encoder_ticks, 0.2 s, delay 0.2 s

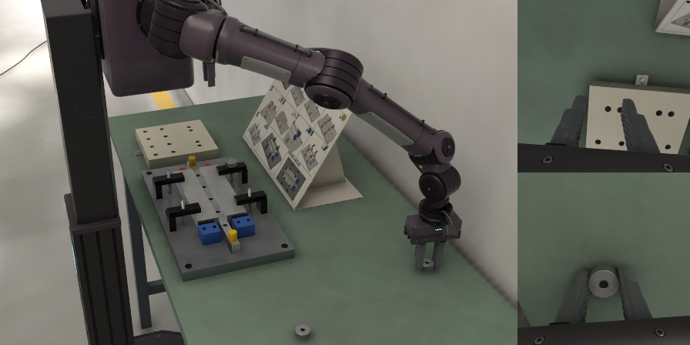R joints 74 31 -130 40 -44 24 -148, 563 -404 15, 0 0 -100, -99 13 0, 29. L joints 78 97 -102 121 -69 -11 -68, 301 411 167, 0 0 -100, 0 -100 0, 36. Torso joints 915. Base. Camera -199 -1433 963, 29 81 -50, 94 -33 0
2892,2401,564,2501,1543,2325,361,29,2939,3147,889,3428,1269,1925,1279,36,915,0,0,2048

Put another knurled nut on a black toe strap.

2933,2442,570,2594,1528,2282,358,0,2939,3149,889,3429,1269,1924,1278,36,915,0,0,2048
